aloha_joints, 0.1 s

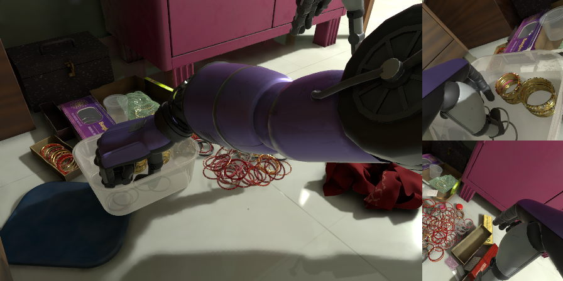R joints 60 8 -45 89 5 -82 44, 913 -61 303, 0 0 -100, 100 0 0, 168, tips 26 -18 216, 37 182 218, 7 183 219, -22 184 213, -49 181 180. L joints 63 12 -37 35 -19 -53 88, 1012 514 19, 10 12 -99, -64 -75 -15, 9, tips 29 -56 196, 30 -108 198, 11 -75 126, -17 -72 109, -38 -68 101. Torso joints 50. Camera 390 711 643, 63 -47 -62, -60 -80 0
[1.101, 0.206, -0.640, 0.605, -0.329, -0.916, 1.540, 0.06, 0.029, -0.056, 0.196, 0.030, -0.108, 0.198, 0.011, -0.075, 0.126, -0.017, -0.072, 0.109, -0.038, -0.068, 0.101, 1.053, 0.145, -0.778, 1.556, 0.083, -1.434, 0.774, 1.00, 0.026, -0.018, 0.216, 0.037, 0.182, 0.218, 0.007, 0.183, 0.219, -0.022, 0.184, 0.213, -0.049, 0.181, 0.180, 0.050]

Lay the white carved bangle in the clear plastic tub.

[1.100, 0.208, -0.639, 0.612, -0.328, -0.921, 1.538, 0.05, 0.029, -0.056, 0.196, 0.030, -0.107, 0.198, 0.011, -0.076, 0.129, -0.017, -0.072, 0.113, -0.037, -0.068, 0.104, 1.053, 0.145, -0.778, 1.557, 0.083, -1.434, 0.774, 1.00, 0.026, -0.018, 0.216, 0.037, 0.182, 0.218, 0.007, 0.183, 0.219, -0.022, 0.184, 0.213, -0.049, 0.181, 0.180, 0.050]
